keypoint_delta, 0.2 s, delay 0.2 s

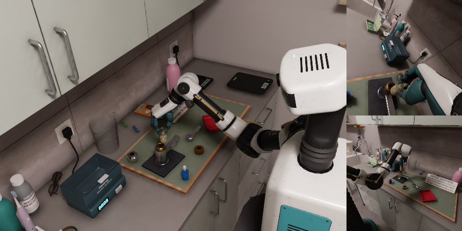R -104 842 1068, -8 100 -2, -98 -8 -21, 6, tips 15 33 124, 26 57 126, 6 51 124, -10 44 55, -22 42 51. Base. Camera 1022, -4 59 81, 100 7 0

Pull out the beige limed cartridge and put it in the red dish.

R567504563494500498505501509t502517494i495485493m500498500r500500500l500500500 B500500500
